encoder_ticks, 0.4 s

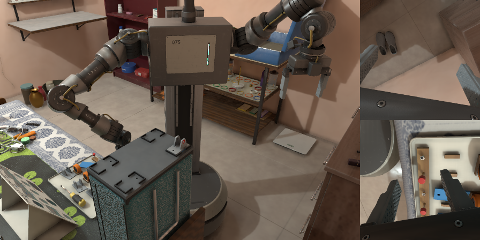R joints 60 49 -123 117 -44 -32 -88, 239 -311 597, -13 7 -99, 80 -58 -15, 56. L joints 138 22 -135 83 -74 46 140, 563 289 1129, 0 0 -100, 0 100 0, 110. Torso joints 674. Base. Camera 1321 -181 1518, -85 10 -52, 11 99 1
2731,2611,646,3379,1548,1684,1044,56,3621,2297,515,2994,1202,2572,3638,110,674,0,0,2048

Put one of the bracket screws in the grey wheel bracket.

2648,2550,633,3325,1636,1539,926,56,3621,2297,514,2994,1202,2572,3638,110,674,0,0,2048
